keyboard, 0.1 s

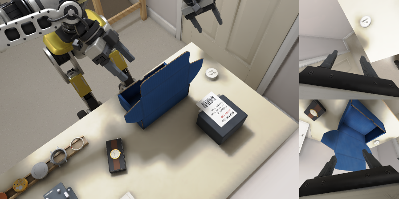R -104 580 458, 60 75 -28, 16 24 96, 80. L 183 687 726, 51 84 -16, -84 53 9, 70. Camera 1682, -5 86 51, 100 6 0

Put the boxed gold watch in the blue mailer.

R> d1 r5 s11 k8 q7 l5 L> d4 r1 s2 i2 e10 l6
